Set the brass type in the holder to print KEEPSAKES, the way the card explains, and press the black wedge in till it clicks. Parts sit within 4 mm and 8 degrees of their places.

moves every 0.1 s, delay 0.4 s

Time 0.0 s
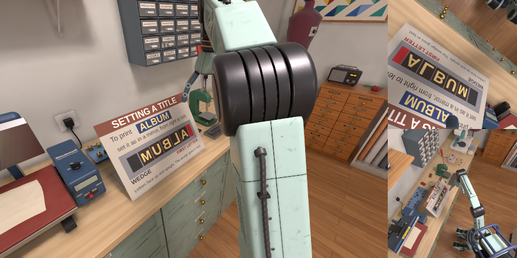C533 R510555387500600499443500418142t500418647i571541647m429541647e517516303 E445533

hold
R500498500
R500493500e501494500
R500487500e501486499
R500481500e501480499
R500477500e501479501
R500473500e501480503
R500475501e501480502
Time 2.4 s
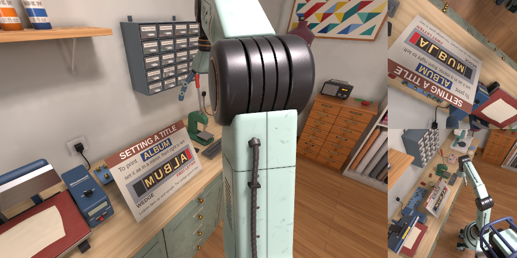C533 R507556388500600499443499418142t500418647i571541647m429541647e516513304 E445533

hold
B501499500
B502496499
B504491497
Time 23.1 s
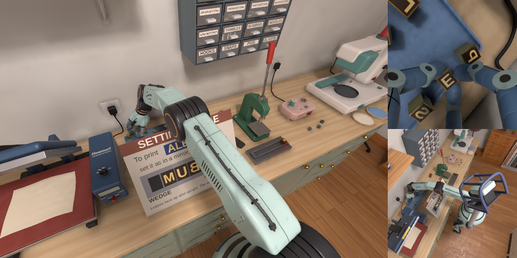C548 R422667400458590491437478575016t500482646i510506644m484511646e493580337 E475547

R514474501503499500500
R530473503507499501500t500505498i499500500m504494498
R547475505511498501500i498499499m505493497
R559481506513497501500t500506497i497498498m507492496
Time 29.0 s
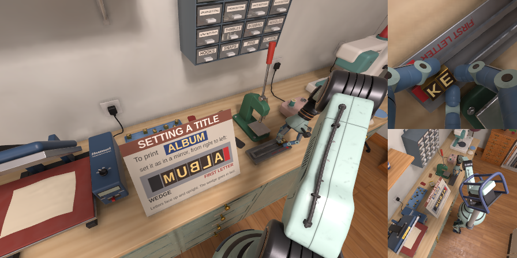C548 R601662383461590482423479561023t500476647i510506642m480512646e585558334 E475547

R467455494503518490500
R457451493504524488500i502501500
R451452493505527488500
R447455496506529489500
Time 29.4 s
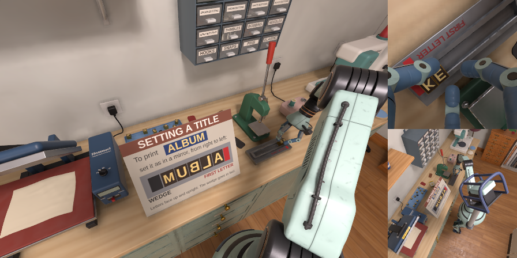C548 R599656383462591484425480563029t500476647i517510645m480512646e583552331 E475547

R444462505505529491500
R443470517502527494500
R446483533498523497500
R450496544495519499500
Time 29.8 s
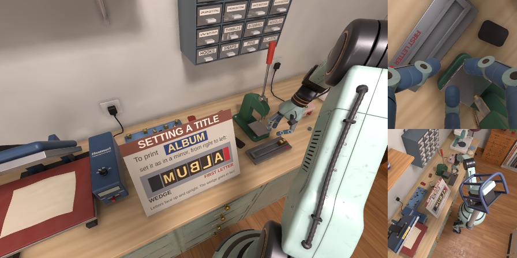C548 R583636381476597500447487584031t500477647i520512646m479512646e565526316 E475547

R450508547494518501500
R448514544495519501500
R445519532497520500500
R440524521500523499500
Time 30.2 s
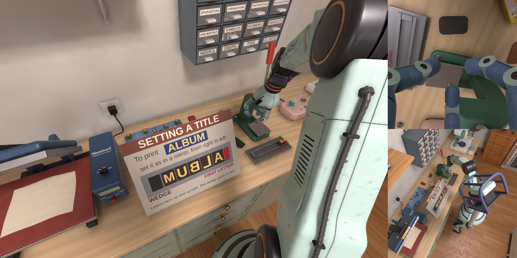C548 R556623391490599510486489598031t500477647i521512646m479512646e547519312 E475547

R437527509504526498500
R437527498507526498500
R436529490507526499500
R438529488506527500500
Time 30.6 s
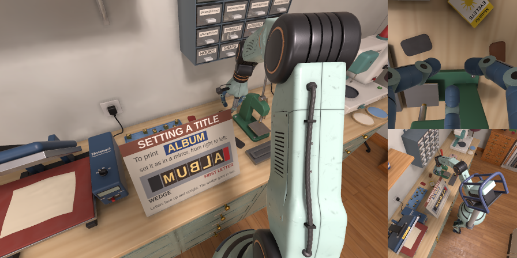C548 R532629407494600505515496599031t500477647i521512646m479512646e537530325 E475547

R441531492500527501500
R445532497495525503500
R456532501492521504500
R469530503490516504500
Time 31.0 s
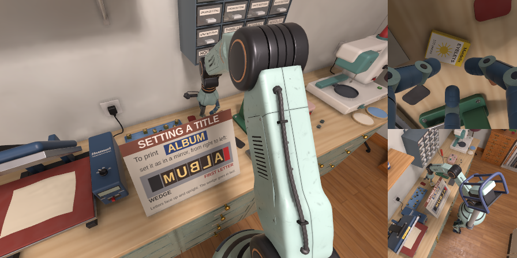C548 R505642406501599515551487585031t500477647i521512646m479512646e522534325 E475547

R483524503492509503500
R493516502496504502500
R498507501
hold
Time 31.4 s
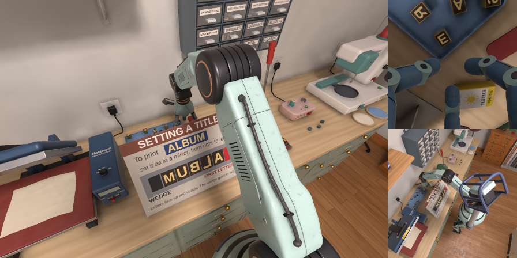C548 R485653404503600508576493565031t500477647i521512646m479512646e513544331 E475547

hold
R502505501
R503511502
R502514502500500501500
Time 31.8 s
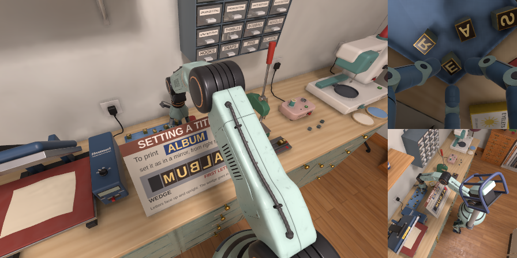C548 R480661405500600500581500558031t500477647i521512646m479512646e510554336 E475547

R500513501t500505500i497498500m504498500
R500509500
R500504500t500505500i497498500m504498500
R500502500t500501500i496498500m502499500
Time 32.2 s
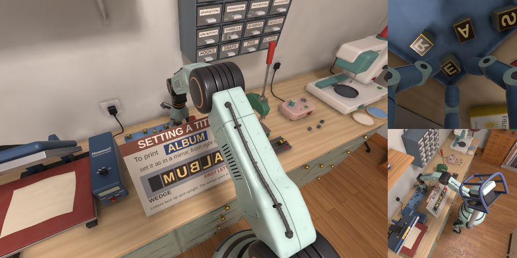C548 R481663405500600500581500558031t500477647i521512646m479512646e510555337 E475547

Rm499500500
Ri496498501m499500500
Rt500500499i496498500
Ri496498500
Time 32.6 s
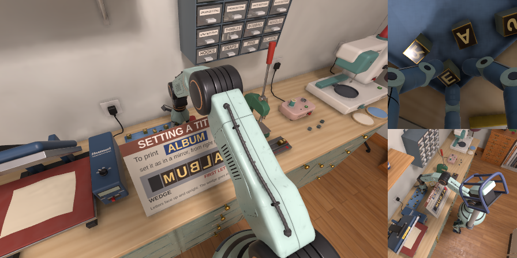C548 R481667405499600500581501558025t500481647i518510646m482511647e510557338 E475547

Ri495497500
Ri499500500m501499500
Rt500504499i496498498m506496498
Rt500507497i493496495m510494495
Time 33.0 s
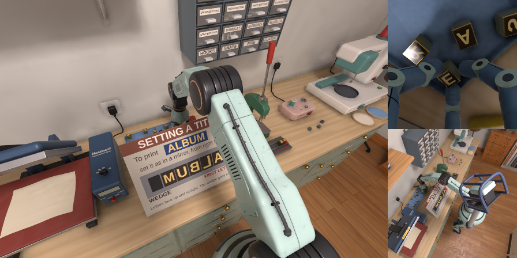C548 R481668405499600500581501558022t500480647i513508647m482511647e510557338 E475547

Rt500509496i491495494m511493494
R500499500
R500493500t500507497i495497497m507494496
R501486500501500500500t500506498i497498498m505495497
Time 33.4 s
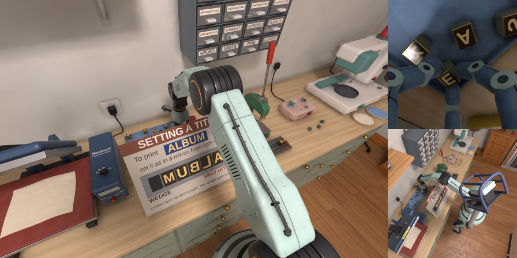C548 R481668405499600500581501558018t500481646i510506646m483511647e510557338 E475547

R504477498502499499500
R509470496504498498500i496497498m506494497
R522464494507496496500t500507497i495496497m507493496
R536463492509494495500t500508497i494496497m509493496
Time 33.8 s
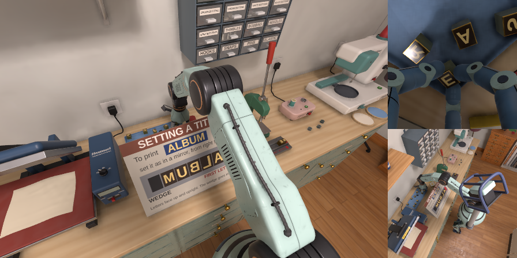C548 R481667405499600500581501558015t500482646i508505645m484510646e510557338 E475547

R548463495506493497500m509492496
R555466498502493499500i494496497
R559469502497492501500t500509496
R560471504493492502500m509492495
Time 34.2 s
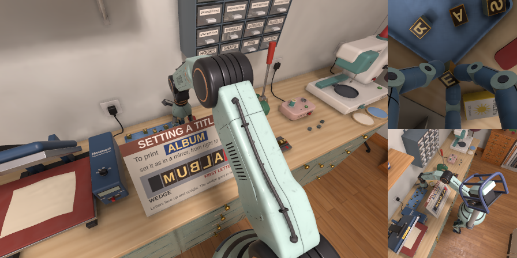C548 R486654404502600507579494561016t500482646i509505645m484510646e513545332 E475547

R561472505491492503500
R561474502492492503500
R562477495494491502500
R560481486496489501500
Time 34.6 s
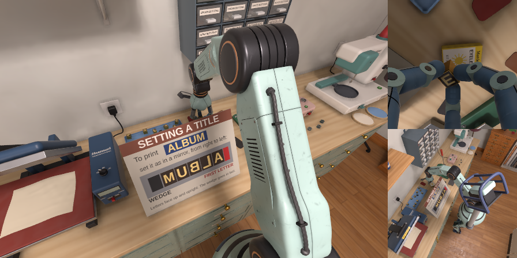C548 R509639403502599512572490569015t500482646i508505645m484510646e525531324 E475547

R558488474500485499500
R554497466503481497500
R552507463505474496500
R549516466504468495500
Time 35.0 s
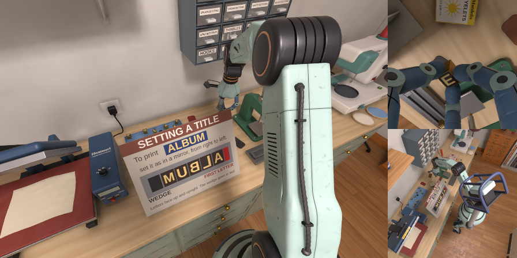C548 R535628403497600501563501578015t500482646i508505645m484510646e539528323 E475547

R546522475501464496500
R542526486499462496500i495495497
R539530493498462497500
R537531496497462498500
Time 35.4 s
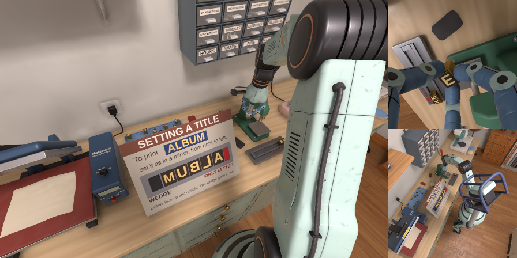C548 R560626390498600504537497593015t500482646i508505645m484510646e548520313 E475547

R534532497497463498500
R533533498498464498500
R528533498498470499500
R521531499498478500500i495496497m508491495
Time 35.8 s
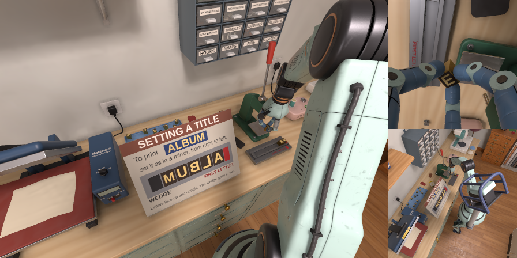C548 R581639382500600504475497597015t500482646i508505645m484510646e558524316 E475547

R512524499499486500500
R505515500500494499500
R501506499500498499500
hold
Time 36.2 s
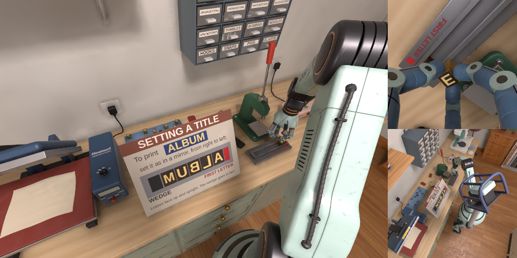C548 R594654381500600500433500574015t500482646i508505645m484510646e567533324 E475547

R500500500
hold
hold
R500502500501498497500
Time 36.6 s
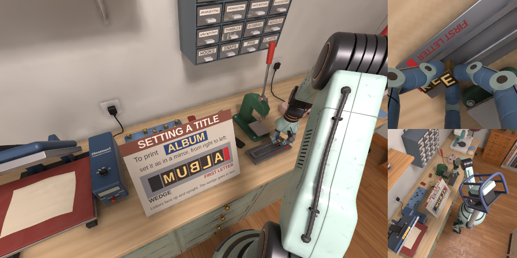C548 R596659381500600499426501567015t500482646i508505645m484510646e568535326 E475547

R500504500501496495500
R500505500
R501506500
R501506500
R501505501i496496498
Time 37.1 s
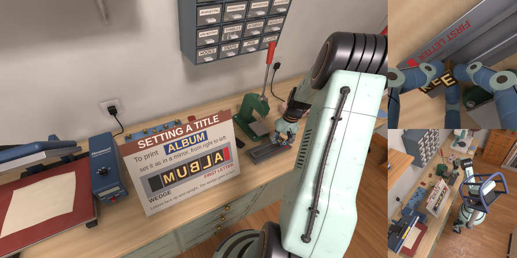C548 R596660381503600500424502565015t500482646i508505645m484510646e568535326 E475547

R501503501
R502502501
hold
hold
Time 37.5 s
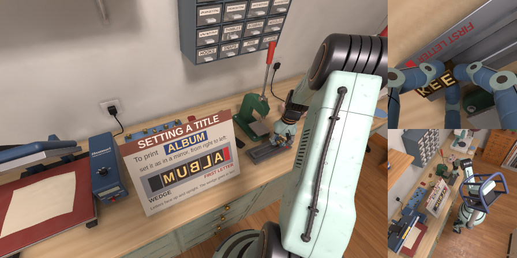C548 R597663381504600500424503564015t500482646i508505645m484510646e567537327 E475547

hold
R500500500t500505498i498498499m504495498
R500501500t500501500i499500500m501500500
Rt500498500i502501500m498501500
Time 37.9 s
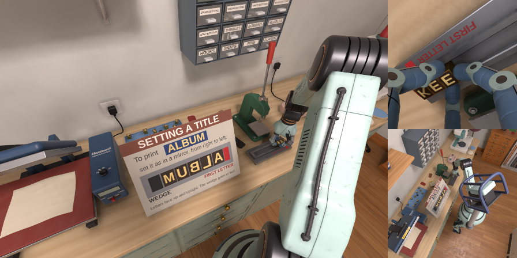C548 R597663381504600500424503564015t500482646i509505645m484510646e568537327 E475547

Rt500496500i504502500m496502500
Rt500494500i511506500m495502500
Rt500495500m495502500
Rt500499500i508504501m499500500
R500498500i504502501
R500492500t500501500m501499500
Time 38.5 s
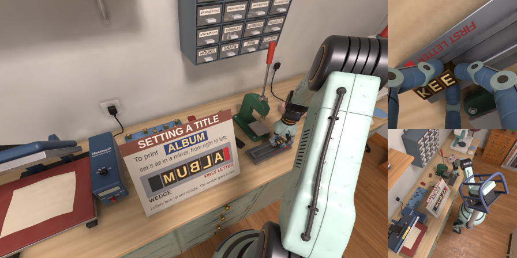C548 R597664381504600500424503564021t500479646i511506645m482512647e568537327 E475547

R498485499501499500500
R489477495502498499500
R476471490502497499500
R462468487503494499500
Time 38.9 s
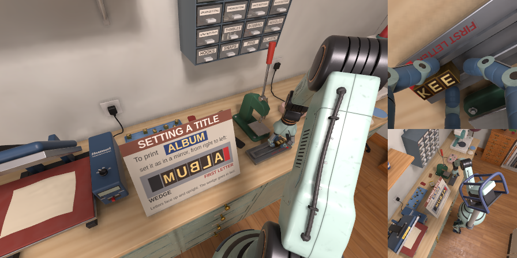C548 R597663381504600500424503564031t500476646i520511646m479512647e568537327 E475547

R451466488503493499500
R446467498501495500500
R446469512497498502500
R451472528492501504500
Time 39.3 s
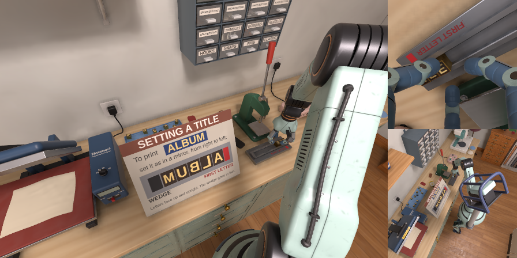C548 R590652379506600504421502562031t500476646i520512646m479512647e560526318 E475547

R455473540489503505500
R454475543489502505500
R451478539491499505500
R445482526495492504500
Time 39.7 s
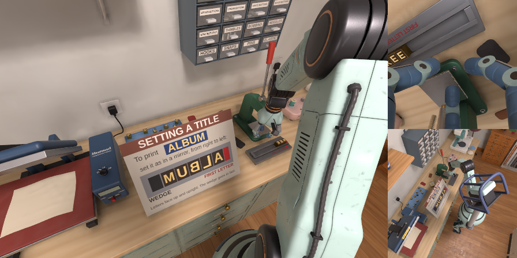C548 R567638380505600503418502557031t500476646i520512646m479512647e549521314 E475547

R439485513500486502500
R435489502504481501500
R433493495506478501500
R434497493506477501500
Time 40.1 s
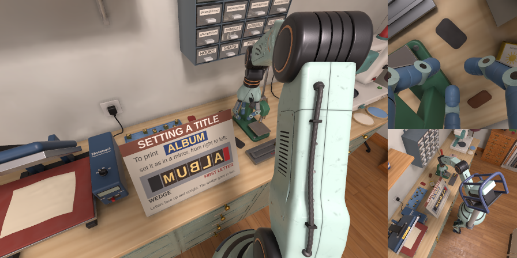C548 R546627396499599489418506556031t500476646i520512646m479512647e542529324 E475547

R434501494506477501500
R435506495505478501500
R435509497504478501500
R436513498504479502500
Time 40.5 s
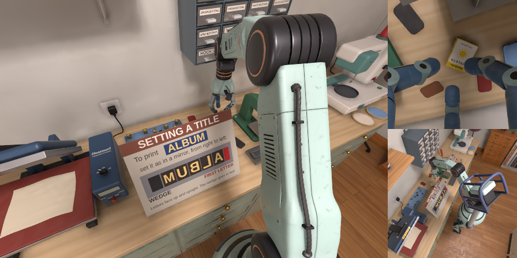C548 R522623397501600493406503534031t500476646i520512646m479512647e533527321 E475547

R436517499504479503500
R438521500504479503500
R438523500504479503500
R439525500504479503500
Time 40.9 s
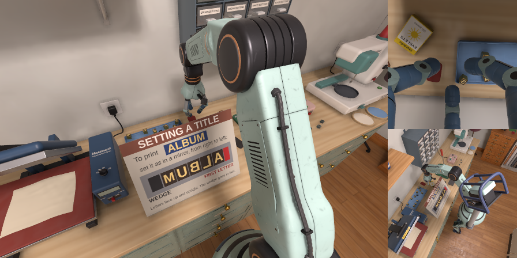C548 R490626395501600502400501496031t500476646i520512646m479512647e517530319 E475547

R439526501504479504500
R440526501504480504500
R440527501505480503500
R444528502505481503500
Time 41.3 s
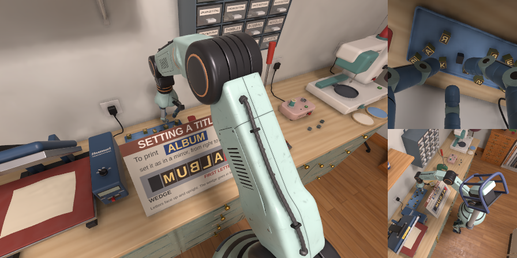C548 R466634395497600506405499469031t500476646i520512646m479512647e508536322 E475547

R449529503505483503500
R459529503504487502500
R471526503503491502500
R484520503502495501500
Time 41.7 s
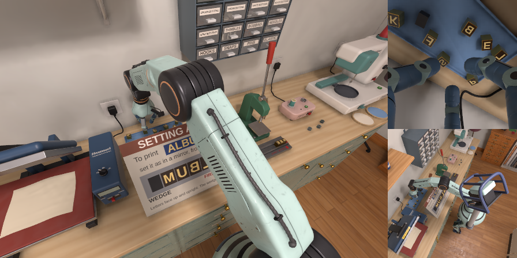C548 R439645395490599510419498441031t500476646i520512646m479512647e494550325 E475547

R492514503501498501500
hold
R500501501
hold
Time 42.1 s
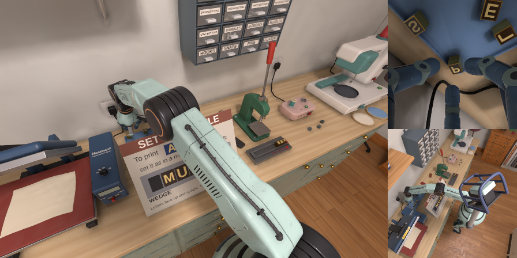C548 R419658396485598513434500425031t500476646i520512646m479512647e484569327 E475547

hold
R494503497500499500500
R489506495500498500500
R492509496
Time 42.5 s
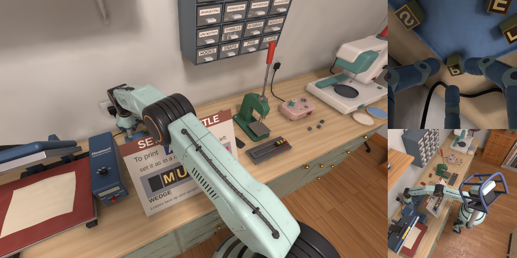C548 R418661396485598513435500424031t500476646i520512646m479512647e483570327 E475547

R497511499
R500512500
R500512500t500505500i496498500m504497500
R500510500
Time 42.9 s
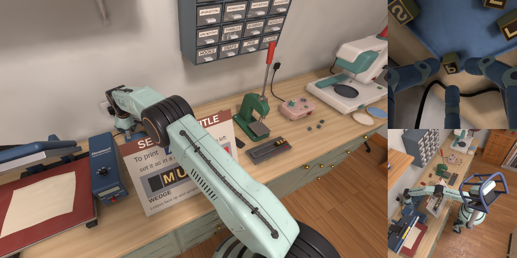C548 R415663395485598513436500423031t500476646i520512646m479512647e482573327 E475547

R500506500t500505500i496498500m505497500
Rt500499500i496498500m501500500
Rt500499500i496498500
Rt500503499i498499499m504497498
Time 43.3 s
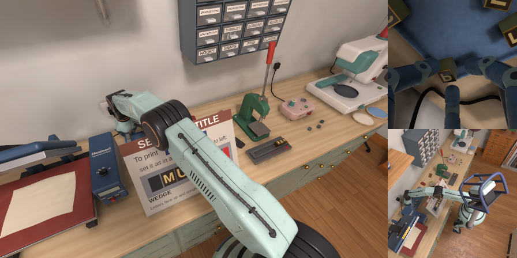C548 R415668395484598513436500423027t500478647i519511647m481511647e481576327 E475547

Rt500507498i495497497m508495496
Rt500509497i493496496m511493495
Ri494496496
Rt500508497i496497498m508491496
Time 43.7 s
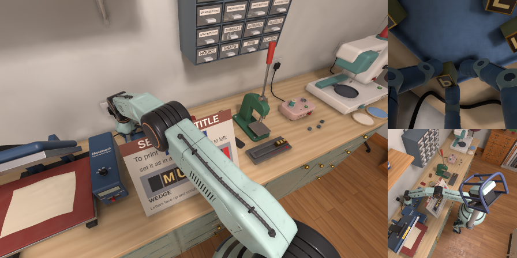C548 R415669395484598513436500423023t500479647i515509647m482511647e481576327 E475547

hold
Rt500509496i498499499m506490496
Ri497499499
Rm506489495
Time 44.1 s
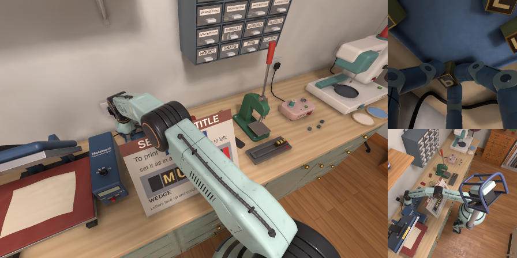C548 R415669395484598513436500423015t500482646i509505643m487511646e481576327 E475547

hold
R500499500m505488495
R500493500
R501485500
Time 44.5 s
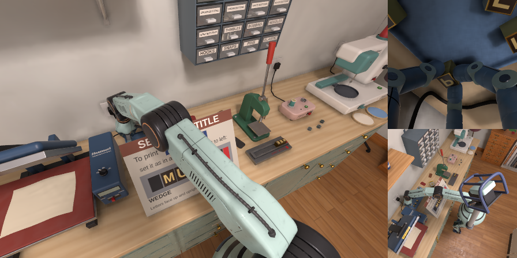C548 R415669395484598513436500423014t500482646i509505643m487511646e481576327 E475547

R506477500
R515472501
R532471503501501499500
R550474506501503499500
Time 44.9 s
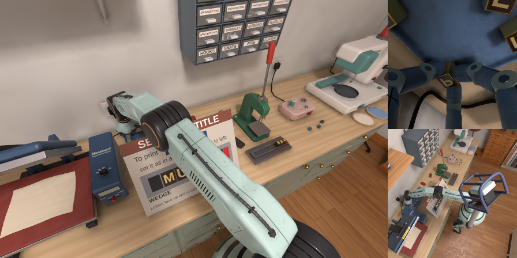C548 R415667395484598513436500423014t500481646i508505643m486510646e481574327 E475547

R561478507501503499500
R567483507501504499500
R567487506501504499500m506488495
R567489507501504498500
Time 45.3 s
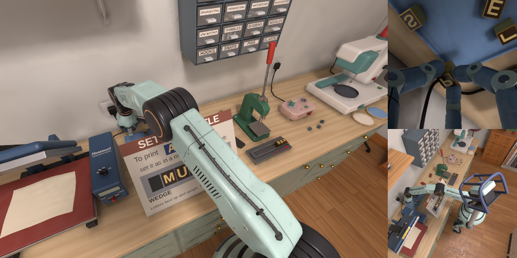C548 R425655396485598514435501424014t500481646i508505643m486510646e490557326 E475547

R567490508501504498500
R567490509501504499500
R567490510500504499500
R568491511498505498500
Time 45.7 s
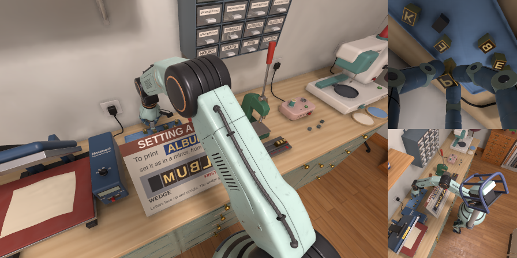C548 R450649398486598517431503427014t500481646i508505643m485510646e501544325 E475547

R567492512496506498500
R567494513495508498500
R567495512494511498500
R568496509493514498500
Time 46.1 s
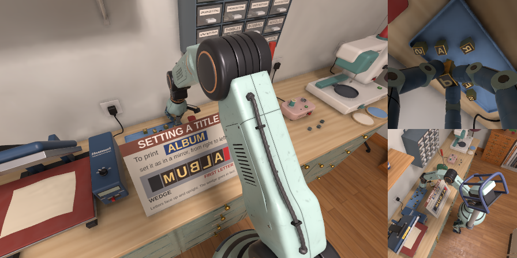C548 R484644403488598519427504432014t500481647i507505643m485510646e519533324 E475547

R568497504494517497500
R567499497495521497500
R563502485498524497500
R560505472501526496500
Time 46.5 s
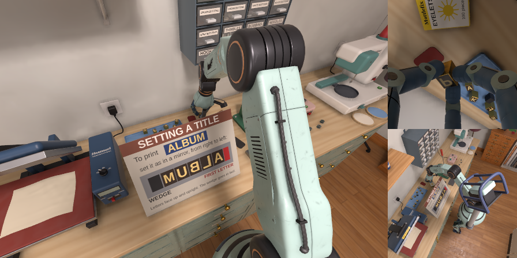C548 R510641407492599513419501441014t500481647i507505643m485510646e529533326 E475547

R555507461505526496500
R551509455508526496500
R550510455509527497500
R551512459508528499500
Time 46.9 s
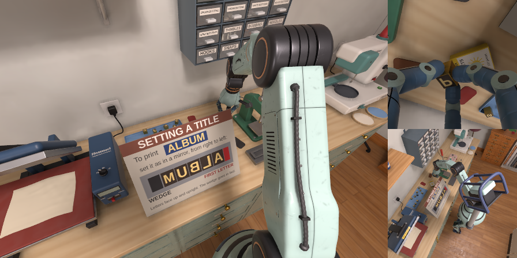C548 R542642404499600508404501473014t500481647i507505643m485509646e542530325 E475547

R555515468506530501500
R557519479504531502500
R548522491501527502500
R536523499499521501500
